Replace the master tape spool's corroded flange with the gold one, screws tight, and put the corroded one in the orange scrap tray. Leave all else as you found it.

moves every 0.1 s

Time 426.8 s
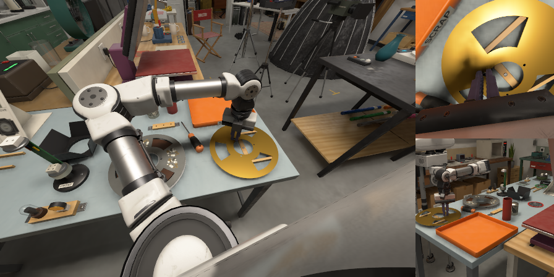C549 R528609343500600500595500469008e441550316

hold
hold
R500502500
R500504500500500500514
hold
hold
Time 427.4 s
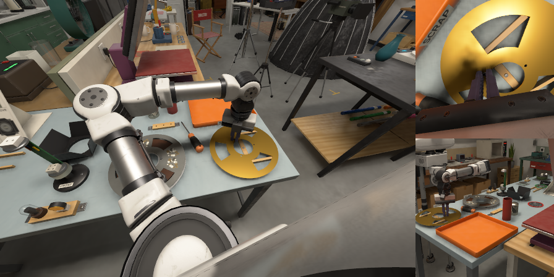C549 R527610343500600500595500469011e441551316

R500500500
hold
hold
R500499500
R500495500
R499490499
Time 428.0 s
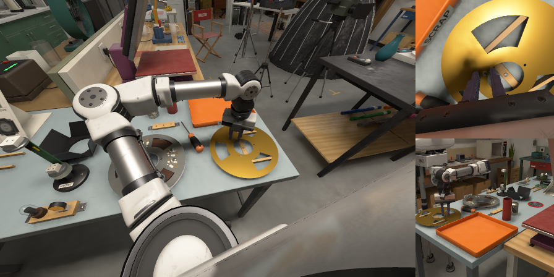C549 R527609343500600500595500469022e441551316

R492485496
R483483493501500500500
R468482488506500500500
R456484484511500500500
R448487481514500500500
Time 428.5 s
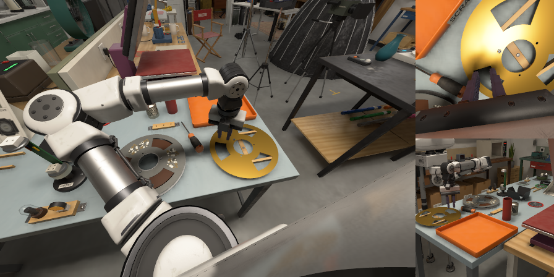C549 R513601337500599511595503469022e430547305

R447491481515500500500e452509437
R446494480513500501500e457517435
R446495479510500503500
R445497478505499504500
R445499477501499505500
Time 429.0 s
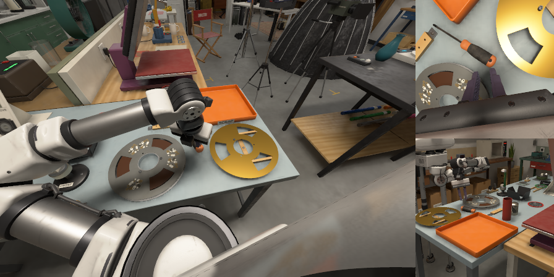C549 R485598327497596528595511471022e410554271

R445502476496499504500
R445504475492500502500
R446506474488500499500e495517442
R447508473485500497500e502503444
R450509474484500497500e507487448
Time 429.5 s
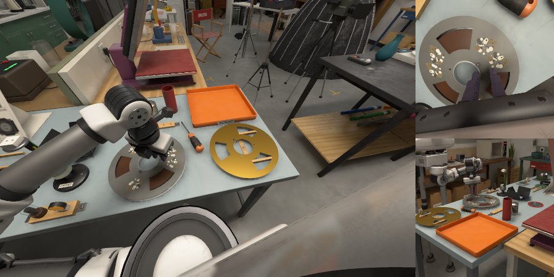C549 R458600313498599511595506469022e405563240

R453510476485500497500e507490457
R461513480490500498500e507497467
R471514486e508494472
R484509493e507490482
hold
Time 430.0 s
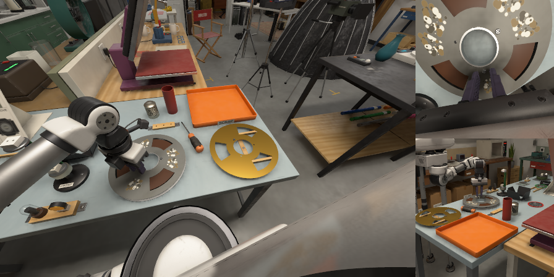C549 R443606306500600500595500469022e409559223

hold
hold
R500504500
R500507501
R500508501
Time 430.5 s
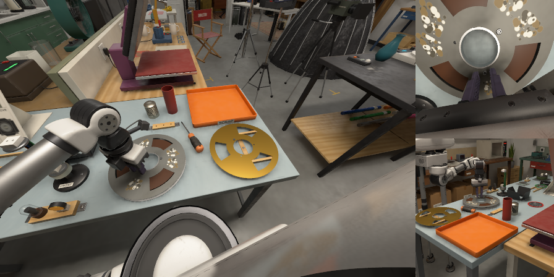C549 R443607306500600500595500469022e409559223

R500506500
R500504500
hold
hold
R500500500500500500496
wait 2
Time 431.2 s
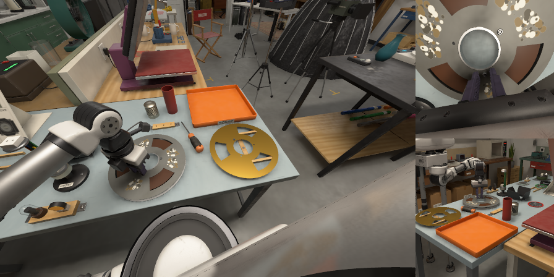C549 R443609306500600500595500469022e409560223

hold
R500500500500500500496
hold
R500500500500500500496
hold
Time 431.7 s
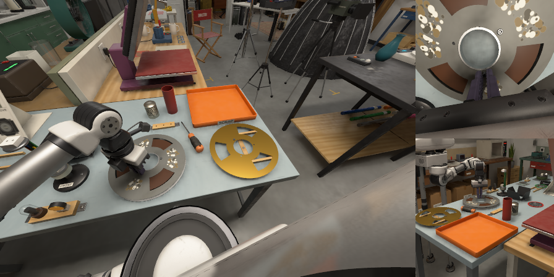C549 R443609306500600500595500469009e409560223

R500500500500500500497
hold
hold
hold
R500498500
R500495500
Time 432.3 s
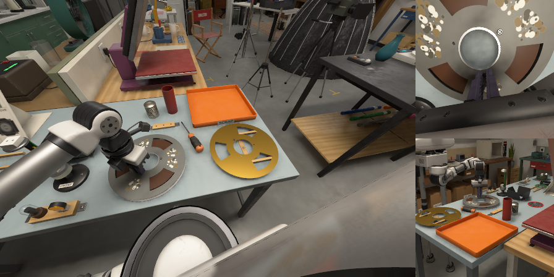C549 R443608306500600500595500469008e409560223

R500492500
R503489501
R514486505501500500500
R528485511502500501500
R539488523507500502500
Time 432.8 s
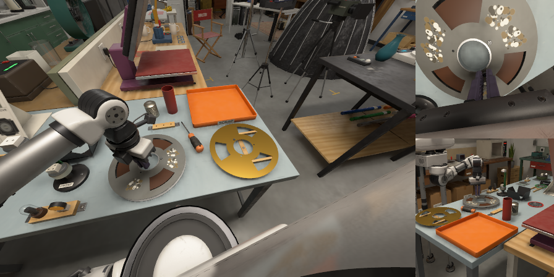C549 R450602309499600502595502469008e409555227

R544491534512500503500
R546493540515500503500
R548494539515500502500
R551495535512500500500e504484552
R553496529509500498500e504498561
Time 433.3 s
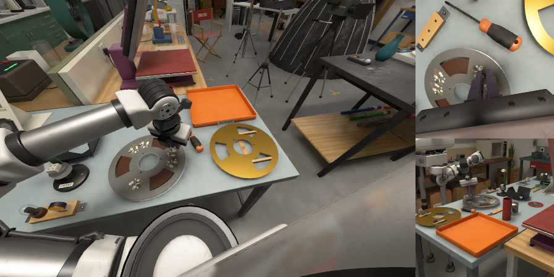C549 R475599328495597524595512471008e409545251

R557498522506501496500e508501563
R559500513502501495500e514497561
R560502502496501496500e520500566
R560504492491500497500e526501568
R559506485488500498500e532508570
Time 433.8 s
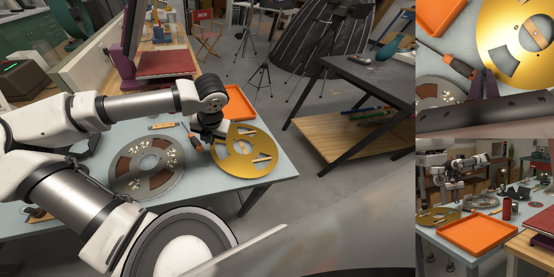C549 R505600330501598519595505470008e418545285

R556506481486500500500e539502564
R554508481486500500500e543497555
R549511485488500501500e543495546
R539515492492500500500e535514541
R528517499e525522532
